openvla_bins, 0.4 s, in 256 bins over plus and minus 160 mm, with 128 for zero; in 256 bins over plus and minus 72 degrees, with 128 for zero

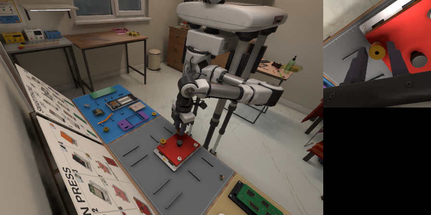R 82 100 692, -6 79 61, 39 58 -71, 33. Base. Camera 556, 7 -79 -61

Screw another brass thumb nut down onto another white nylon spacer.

128 128 128 133 62 76 76 128 128 128
